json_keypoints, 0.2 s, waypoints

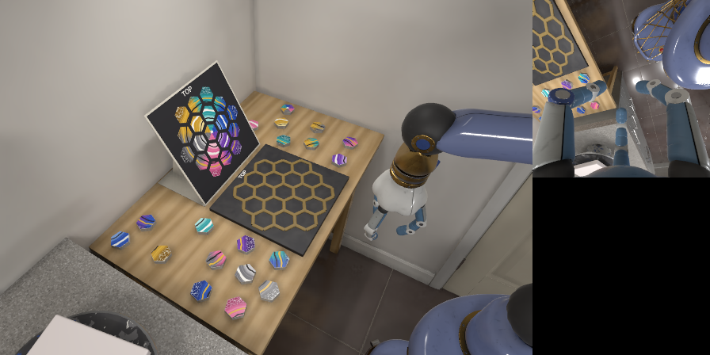R 333 -124 305, 2 -4 -100, -34 94 -5, 49, tips 0 -33 146, 28 16 147, -28 16 147. Base. Camera 486 320 892, 12 -66 -74, -98 -17 -1
{"arm": {"points": [331.1, -118.4, 424.6, 345.2, -155.8, 306.3, 321.7, -91.3, 303.1], "thumb": [0.0, -32.7, 146.4], "index": [27.7, 16.3, 146.8], "middle": [-27.6, 16.3, 146.8]}, "base": [0.0, 0.0, 0.000]}

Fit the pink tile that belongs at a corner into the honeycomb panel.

{"arm": {"points": [334.6, -120.9, 413.2, 348.3, -157.7, 294.8, 325.1, -93.7, 291.9], "thumb": [0.0, -32.7, 146.7], "index": [27.9, 16.5, 146.9], "middle": [-27.9, 16.5, 146.9]}}
